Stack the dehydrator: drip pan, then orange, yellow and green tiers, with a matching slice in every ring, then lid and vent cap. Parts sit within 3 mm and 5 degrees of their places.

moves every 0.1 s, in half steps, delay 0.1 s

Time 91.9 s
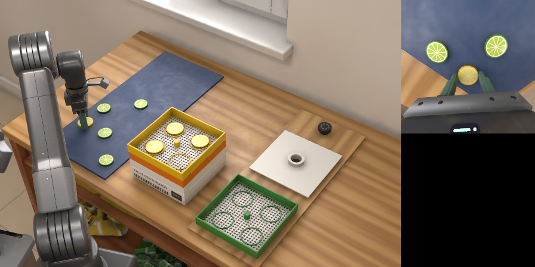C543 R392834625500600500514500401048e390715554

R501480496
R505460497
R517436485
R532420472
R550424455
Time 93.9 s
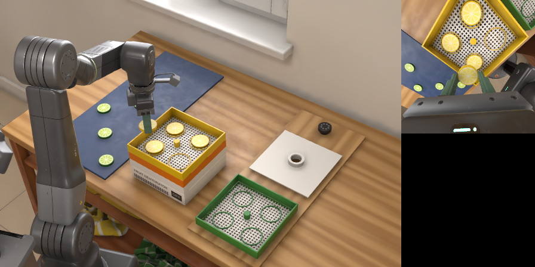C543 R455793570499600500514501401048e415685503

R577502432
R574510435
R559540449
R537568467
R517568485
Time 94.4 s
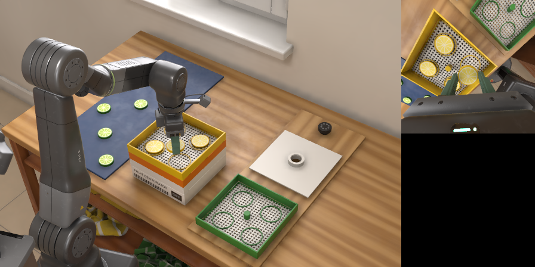C543 R472803555499600500514500401048e421686503

R505552497
R498534500
R498518500
hold
hold
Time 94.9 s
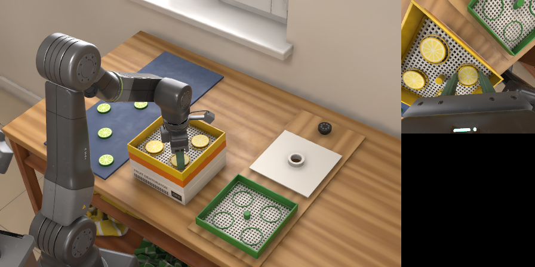C543 R472810555500600500514500401048e425688508

hold
hold
R498500500
R496500499
hold
R498500500
hold
hold
R498500500500500500512
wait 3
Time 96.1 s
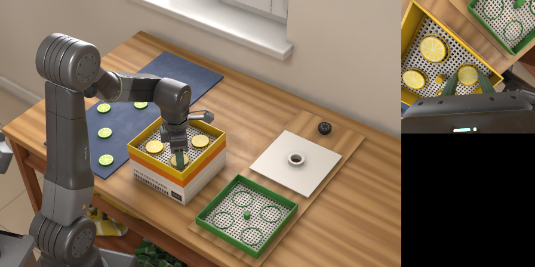C543 R472810555500600500514500401060e425688508

hold
hold
R500490498
R500472498
R505450495
R515428487
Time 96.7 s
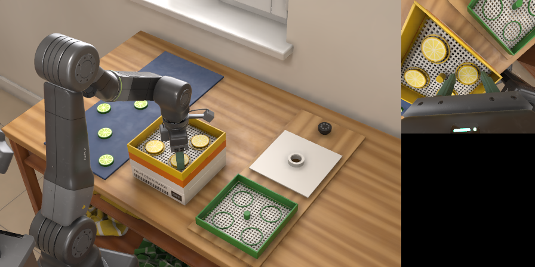C543 R472806555500600500514500401060e423686504

R536432472
R560460457
R576488446
R583498443
R581506443
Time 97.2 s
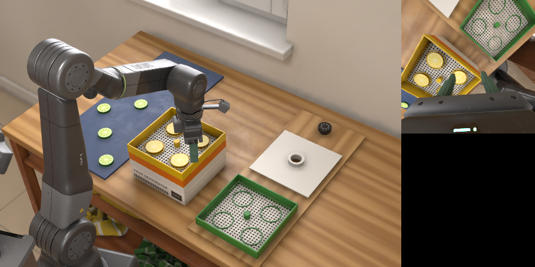C543 R489795543499600500514501401060e426686498

R579516442
R574532445
R569550450
R562562455
R557568458
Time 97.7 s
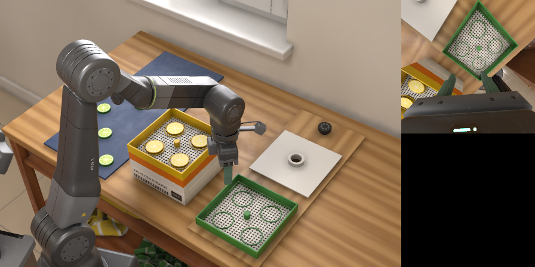C543 R509806529499600500514500401060e441690502

R548572465
R534574474
R519564485
R505546495
R498526500
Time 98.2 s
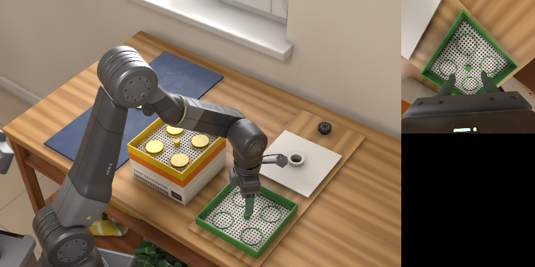C543 R518822523499600500514500401060e456698506

R498508500500500498500
R498500500
hold
hold
R498516500500500500480
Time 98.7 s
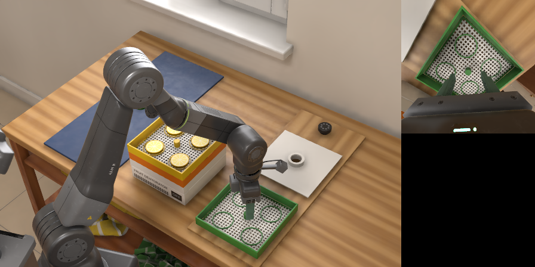C543 R518825523500600500514500401060e456698507

R498532500
R498536500
R498530500
R498516500
hold
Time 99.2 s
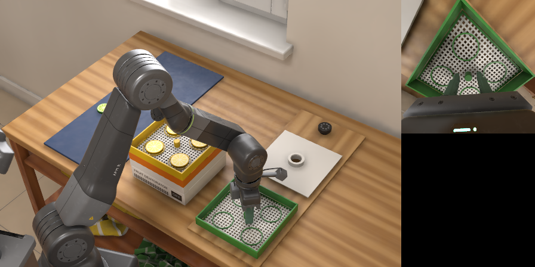C543 R518833523500600500514500401040e461702509

hold
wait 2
R498500500500500498473
hold
R498498500500500500500
hold
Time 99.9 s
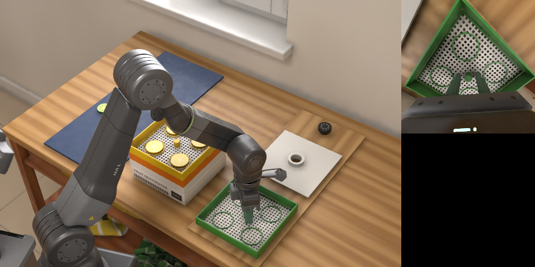C543 R518833523500600500514500401017e461702509

hold
hold
R496488497500500500495
R496472499
R493446503
R488418510
